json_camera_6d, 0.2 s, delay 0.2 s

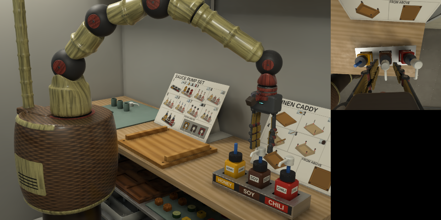R 327 116 1293, 0 96 29, 67 21 -71, 46. Base. Camera 664, 0 -96 -28
{"arm": {"position": [0.327, 0.116, 1.293], "rotation": [0.742, -0.190, 0.643, 0.671, 0.214, -0.710], "gripper": 0.046}, "base": [0.000, 0.000, 0.000]}

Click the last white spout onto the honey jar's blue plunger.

{"arm": {"position": [0.300, 0.056, 1.337], "rotation": [0.669, -0.211, 0.713, 0.744, 0.192, -0.641], "gripper": 0.046}, "base": [0.000, 0.000, 0.000]}
